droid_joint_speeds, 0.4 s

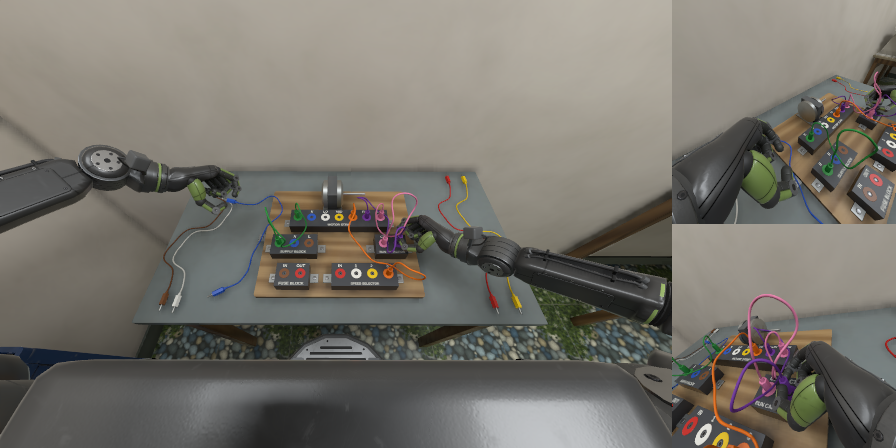R joints 38 73 -78 116 54 -1 71, 395 -160 62, -3 82 -58, 100 3 0, 1, tips 19 36 106, 18 57 108, 6 45 63, -10 44 56, -22 42 51. L joints 90 76 -106 103 130 -40 -11, 440 251 155, -25 -53 -81, -91 42 0, 12, tips 17 -28 107, 17 -66 108, 6 -44 74, -10 -40 66, -22 -39 60. Torso joints 428. Base. Head 0 56. Camera 92 0 585, 56 0 -83, 0 -100 0

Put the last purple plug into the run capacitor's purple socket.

[-0.18, 0.03, 0.17, 0.05, -0.05, -0.02, 0.00, 1.00, 0.000, 0.000, 0.000, 0.000, 0.000, 0.000, 0.000, 0.000, 0.000, 0.000, 0.000, 0.000, 0.000, 0.000, 0.000, 0.00, 0.01, 0.00, 0.01, -0.01, 0.00, 0.00, 0.87, 0.000, 0.000, 0.000, 0.000, 0.000, 0.000, 0.000, 0.000, 0.000, 0.000, 0.000, 0.000, 0.000, 0.000, 0.000, 0.000, 0.000, 0.000, 0.000, 0.00, 0.00]
